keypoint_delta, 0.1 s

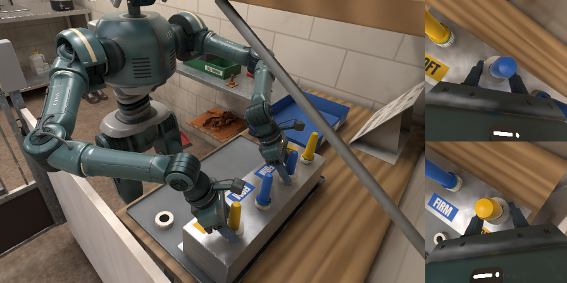R 73 541 407, 55 84 2, 4 0 -100, 53. L 254 540 609, 52 83 -19, -35 0 -94, 54. Base. Camera 690, 3 58 81, 100 -5 0

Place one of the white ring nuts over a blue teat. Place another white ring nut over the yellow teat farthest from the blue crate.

R503504524515499445471501470 L516505519457502482490502439 B500500500
